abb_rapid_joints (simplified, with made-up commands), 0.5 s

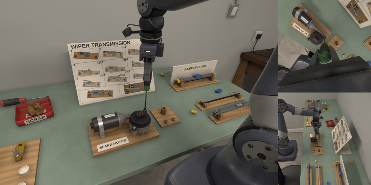R joints -18 15 94 0 71 142, 416 114 1101, -1 -1 -100, 83 -56 0, 33. Torso joints 550. Base. Camera -22 348 1359, 75 -35 -56, -40 -92 4
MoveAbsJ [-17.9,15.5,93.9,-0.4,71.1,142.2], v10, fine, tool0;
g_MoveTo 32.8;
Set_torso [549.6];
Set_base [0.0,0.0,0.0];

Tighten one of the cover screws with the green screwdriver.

MoveAbsJ [-17.9,15.1,93.2,-0.3,72.3,135.5], v20, fine, tool0;
g_MoveTo 23.9;
Set_base [0.0,0.1,0.0];
